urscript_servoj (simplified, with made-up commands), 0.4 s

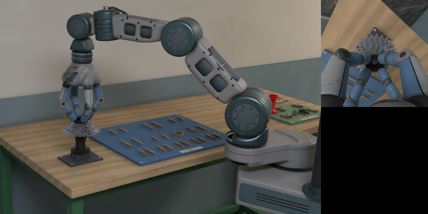R joints -56 46 40 57 -1 83 43, 629 226 130, 1 0 -100, 86 -52 0, 27, tips 0 -23 156, 23 0 156, 0 22 157, -23 0 157. Torso joints 507. Base. Camera -258 1447 605, 44 -85 -28, -88 -47 5
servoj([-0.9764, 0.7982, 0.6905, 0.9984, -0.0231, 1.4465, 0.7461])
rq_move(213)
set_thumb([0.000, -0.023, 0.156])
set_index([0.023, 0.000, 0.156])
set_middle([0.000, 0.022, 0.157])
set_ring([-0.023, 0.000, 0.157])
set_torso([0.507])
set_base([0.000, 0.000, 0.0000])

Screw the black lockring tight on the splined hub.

servoj([-0.9760, 0.7961, 0.6991, 0.9978, -0.0174, 1.4450, 0.7838])
rq_move(244)
set_thumb([0.000, -0.017, 0.155])
set_index([0.013, 0.000, 0.153])
set_middle([0.000, 0.013, 0.153])
set_ring([-0.013, 0.000, 0.153])
set_base([0.000, 0.000, 0.0004])
